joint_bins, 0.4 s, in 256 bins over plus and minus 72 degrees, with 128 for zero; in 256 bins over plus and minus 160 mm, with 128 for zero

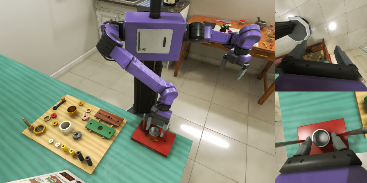R joints 105 -2 53 85 -78 -80 -38, 545 1 870, 44 -24 -86, -48 -88 0, 68. L joints 134 113 71 137 -15 -159 37, 291 409 1051, 0 0 -100, 87 50 0, 94. Torso joints 759. Base. Camera 978 -98 1553, -72 1 -69, 0 100 2

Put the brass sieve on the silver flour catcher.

144 134 132 152 138 121 144 185 128 128 128 128 128 128 128 255 128 128 128 128
